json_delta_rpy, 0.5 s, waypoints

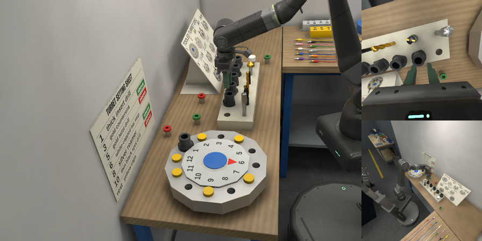R 501 -248 156, 0 0 -100, 50 86 0, 26. Base. Camera 781 919 895, -5 -80 -60, -98 16 -13

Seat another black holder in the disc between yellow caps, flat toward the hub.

{"arm": {"position": {"x": -4.2, "y": -9.8, "z": -34.0}, "rotation": {"roll": 0.1, "pitch": 0.1, "yaw": 6.3}, "grip": 0.54}, "base": {"forward": 0.1, "left": 0.0, "turn_left": 0.0}}
